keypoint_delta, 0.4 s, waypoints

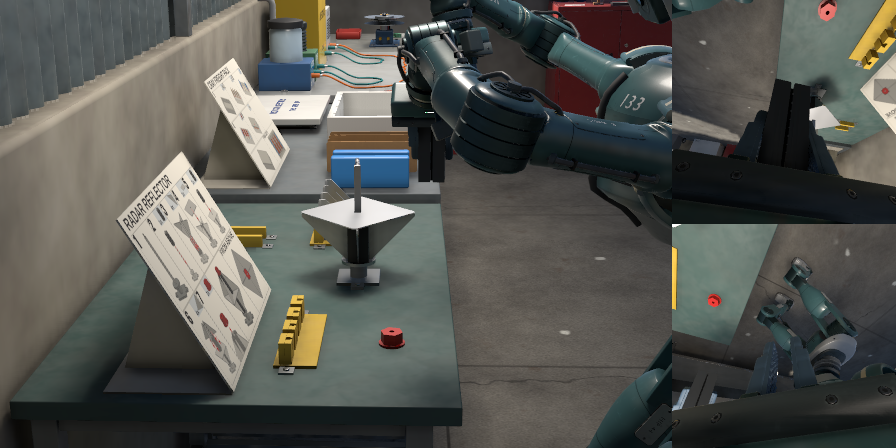R 221 310 1719, 20 94 -27, 80 1 60, 17. L 138 342 1502, 7 81 58, -99 0 13, 39. Base. Camera 664, -1 29 96, 100 2 0

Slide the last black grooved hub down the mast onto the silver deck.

R500500500 L500499500511501499491501502 B525437507
